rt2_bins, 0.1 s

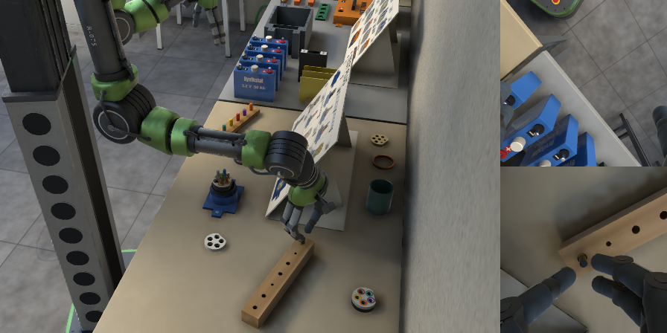R 474 -345 924, -5 -9 -99, -85 -52 9, 14, tips 0 -16 146, 12 15 146, -12 14 146. L 273 420 1042, 0 0 -100, -51 86 0, 126, tips 0 75 145, 12 -74 147, -12 -74 147. Base. Camera 302 -1180 1802, 5 77 -64, 100 -7 0

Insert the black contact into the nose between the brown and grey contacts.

0 128 128 127 128 128 128 226 128 128 128 128 128 128 128 128 128 128 128 128 128 128 128 0 128 128 128 128 128 128 128 128 128 128 128 128
